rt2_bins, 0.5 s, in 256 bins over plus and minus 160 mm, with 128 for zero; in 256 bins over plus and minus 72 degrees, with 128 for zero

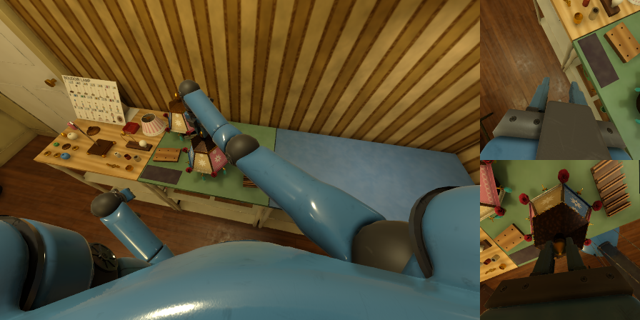R 633 144 305, 0 -1 -100, -49 -87 1, 25. L 367 484 201, 40 37 -84, 64 -77 -4, 41. Base. Camera 99 -5 884, 54 -3 -84, -6 -100 0

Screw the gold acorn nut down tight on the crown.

0 128 128 128 128 128 23 202 128 128 128 128 128 128 143 128 128 128
